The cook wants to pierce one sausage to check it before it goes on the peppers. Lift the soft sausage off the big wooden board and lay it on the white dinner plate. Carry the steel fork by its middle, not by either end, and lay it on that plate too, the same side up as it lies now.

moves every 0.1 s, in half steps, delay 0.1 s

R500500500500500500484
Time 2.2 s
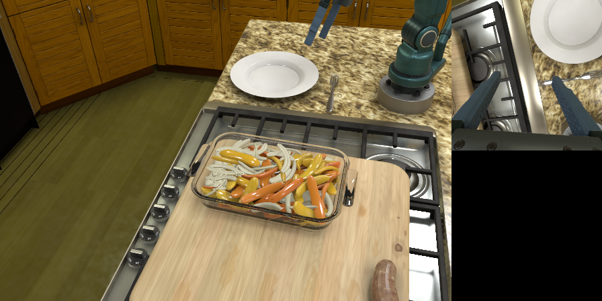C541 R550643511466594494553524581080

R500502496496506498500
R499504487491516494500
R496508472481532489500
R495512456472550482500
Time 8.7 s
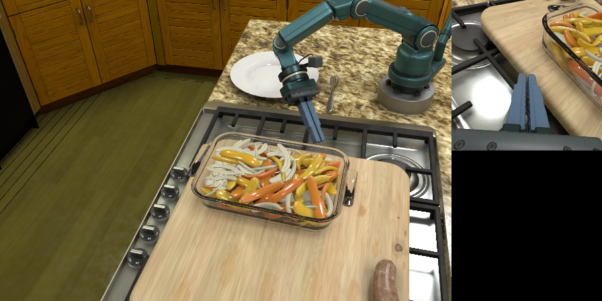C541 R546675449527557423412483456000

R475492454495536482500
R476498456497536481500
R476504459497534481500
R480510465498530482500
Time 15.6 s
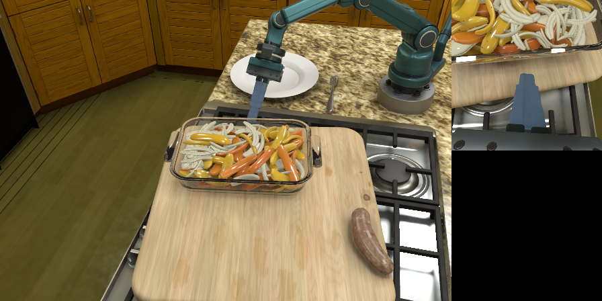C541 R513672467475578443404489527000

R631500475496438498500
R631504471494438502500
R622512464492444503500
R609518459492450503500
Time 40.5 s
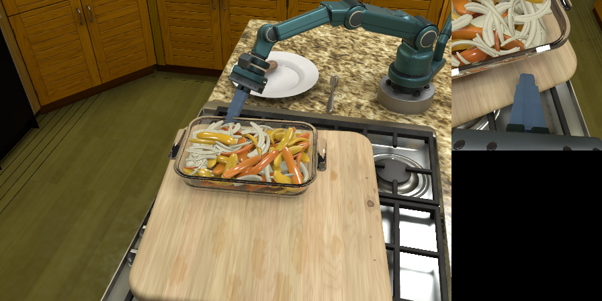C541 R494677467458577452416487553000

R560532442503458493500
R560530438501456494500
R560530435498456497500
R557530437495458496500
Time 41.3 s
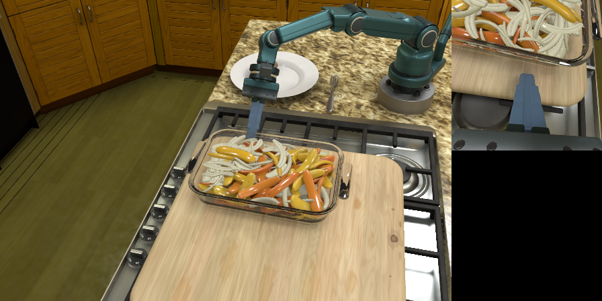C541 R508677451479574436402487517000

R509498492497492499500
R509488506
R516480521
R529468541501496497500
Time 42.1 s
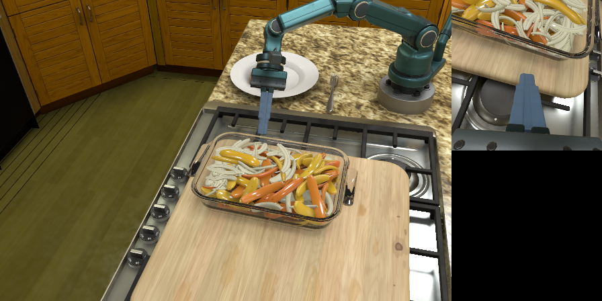C541 R515671457485573433401490511000

hold
hold
hold
R523496533501500497534
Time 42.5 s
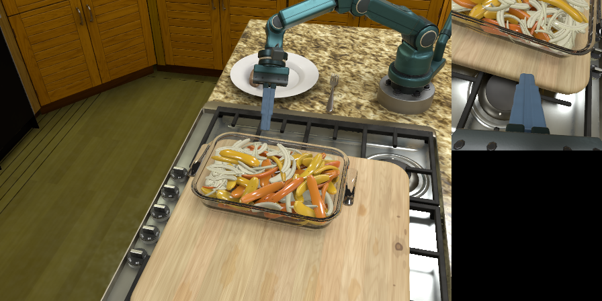C541 R515671458486573434401491511000

R547490565501502494500
R568490594502504492500
R578496607503506491500
R583500611503506491500
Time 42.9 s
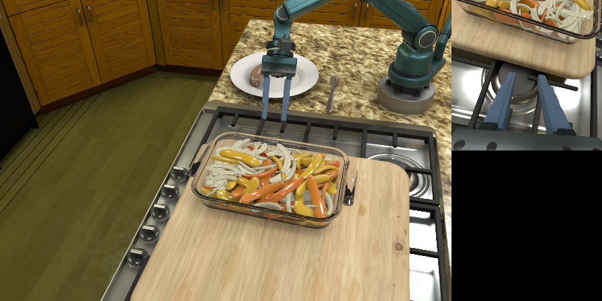C541 R524670470487574434401494513034

R585504614503506491500
R587504613503506493500
R587506613503508493500
R587506613504508495500
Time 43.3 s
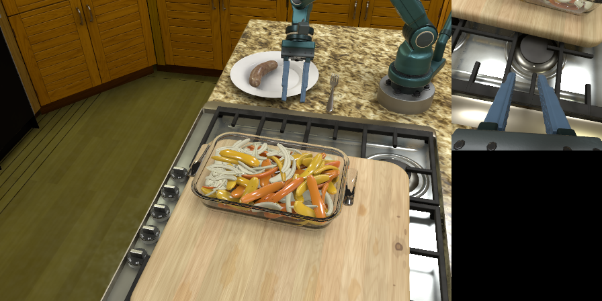C541 R538670489487576436402497517034

R584506612504508495500
R585506614504506495500
R584506612505506497500
R584512612506506498500
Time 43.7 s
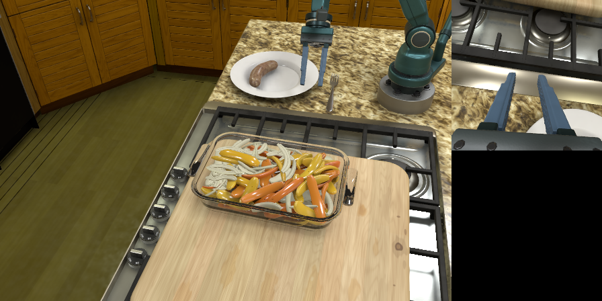C541 R552671507485577438402499522034

R583520611506508498500
R578536602505508497500
R570550590505508497500
R553554568504506495500
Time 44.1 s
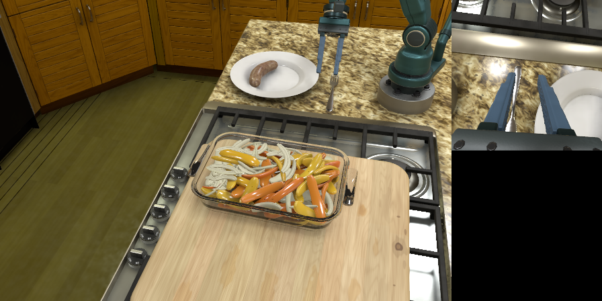C541 R565676524483578440404499526034

R535548547
R519534526
hold
hold
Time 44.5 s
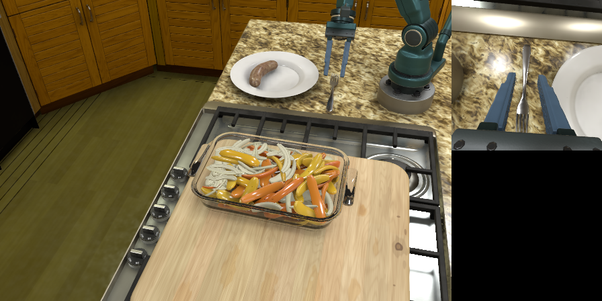C541 R569682530483579441404500528034

R501502502502500499500
hold
hold
R503514501500500500492
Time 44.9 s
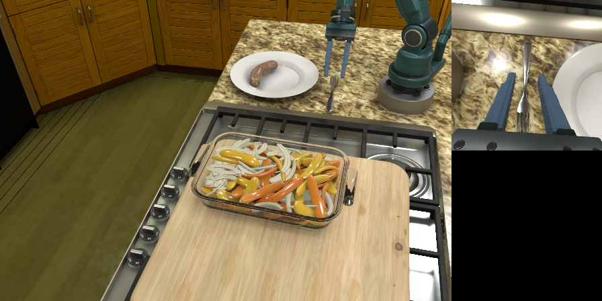C541 R569682530483580442404500528034

R506530501
R504548500
R503556498498498501500
R502552496
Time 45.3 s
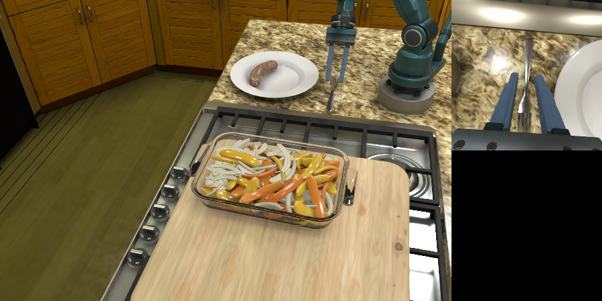C541 R570689530483579441404500528026

R502542496
R501526497500500500500
hold
hold
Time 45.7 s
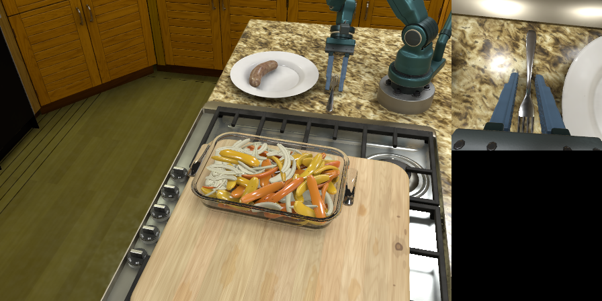C541 R570694530483579441404500527026

hold
hold
R500500500500500500474
hold
hold
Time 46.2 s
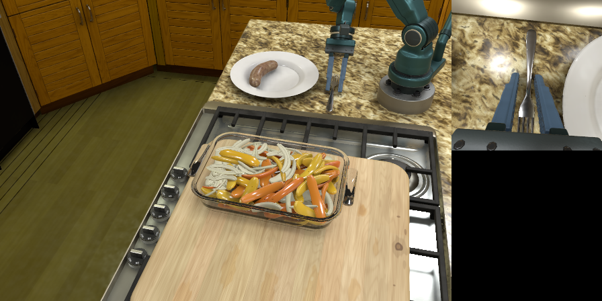C541 R570694530483579441404500527009

hold
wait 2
R500488500
R498474501497500499500
R497448502494498499500
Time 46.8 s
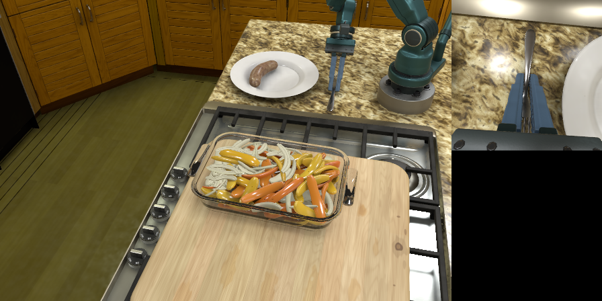C541 R570693530483579441404500527009

R492430505492496498500
R470422519
R443426534497500502500
R420448546501502502500
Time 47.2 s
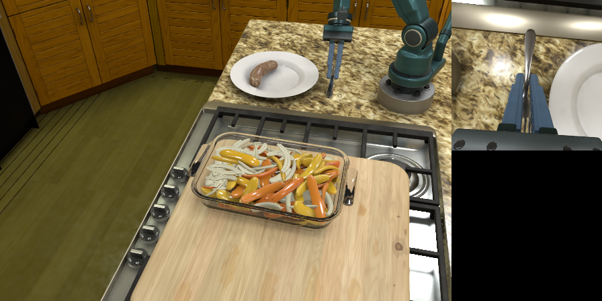C541 R566681533485577438403502525009

R407472555504504502500
R404494557504506502500
R407504555504506502500
R415514550504506502500
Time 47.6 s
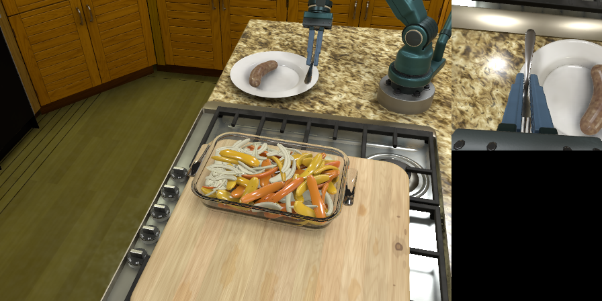C541 R551678542483578440404500528009

R425522543504506502500
R442526532
R460526523502504499500
R478518514
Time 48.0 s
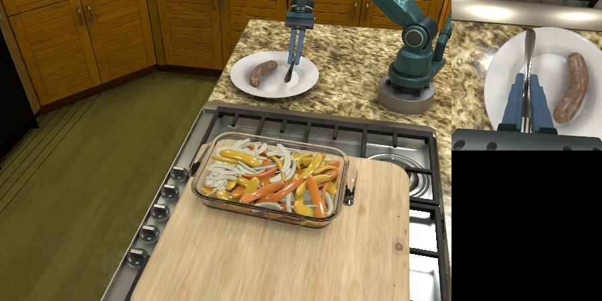C541 R541681548481579441405500530009

R490510506
hold
hold
hold
R500512500
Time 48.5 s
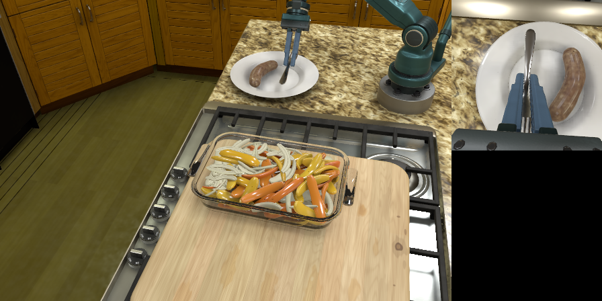C541 R539682548482579442405500531009

R500522500
R500530500
R500528500
R500526500
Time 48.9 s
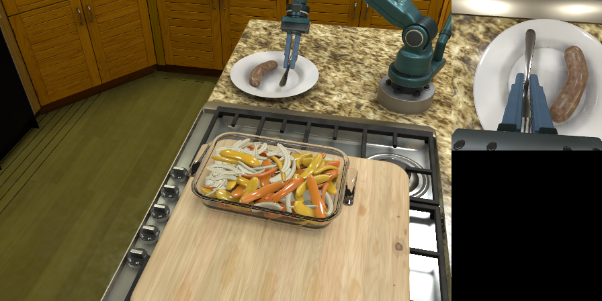C541 R539686548482579442405500530009

R500522500
R500516500
hold
hold
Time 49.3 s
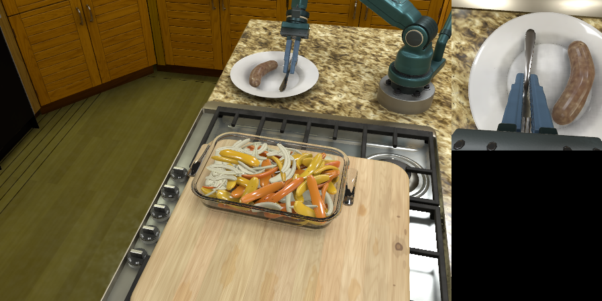C541 R539689548481579441405500530009

hold
R500500500500500500523
hold
hold
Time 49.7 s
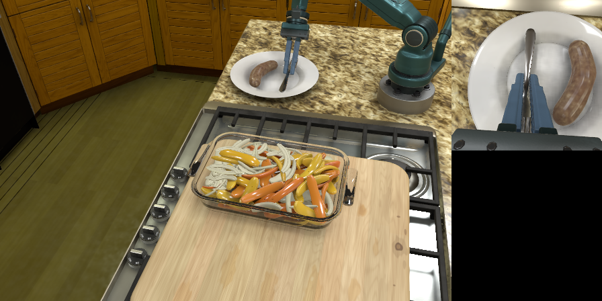C541 R539689548481579441405500531029

hold
R501498502
R499488503501500502500
R502474506
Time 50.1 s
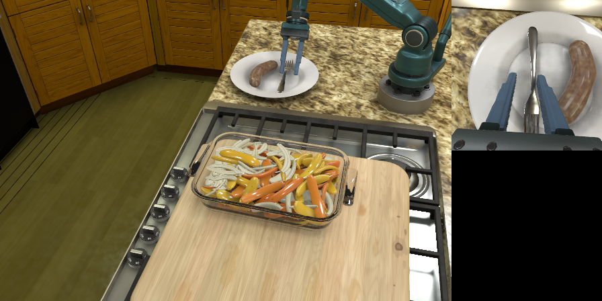C541 R539689548481579441405500530032

R506452510499498503500
R515434516500498504500
R531418525
R547414532
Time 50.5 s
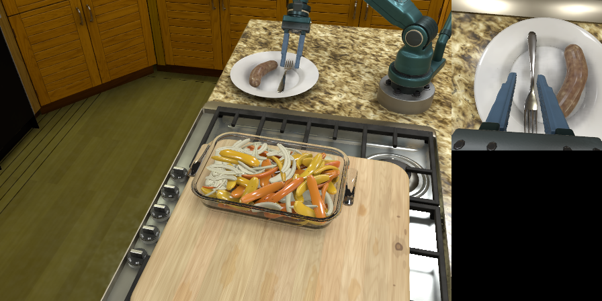C541 R541681550480579442405498530032

R553420535500502500500
R555430534501502497500
R546446527501502497500
R536462519
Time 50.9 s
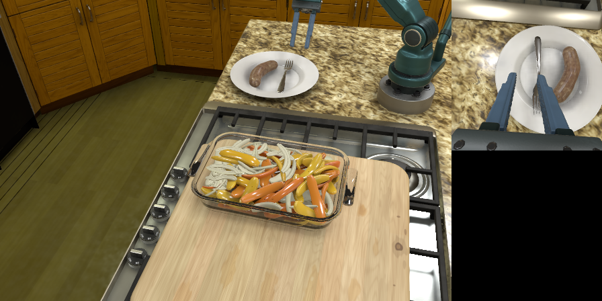C541 R549668556480579442405498531032

R522478512502502499500
hold
hold
hold
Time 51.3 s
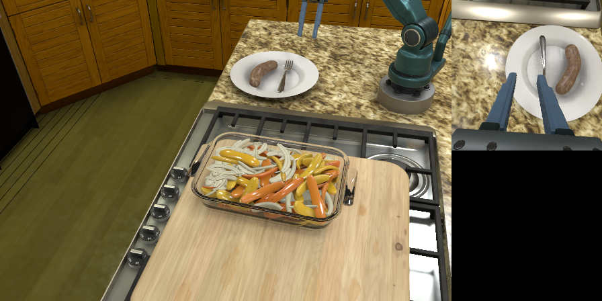C541 R553664558480580443405498532032

hold
hold
hold
hold
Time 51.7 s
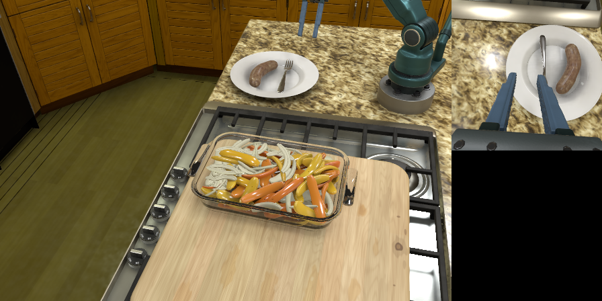C541 R553664558480580443405498532032

hold
hold
hold
hold
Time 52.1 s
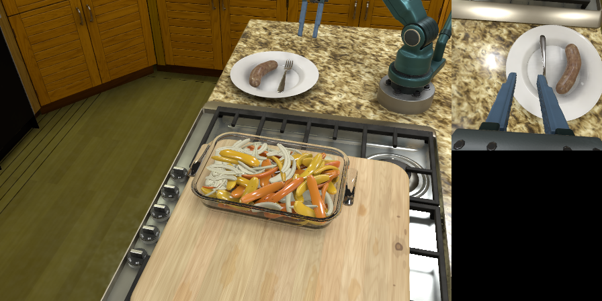C541 R553664558480580443405498532032

done
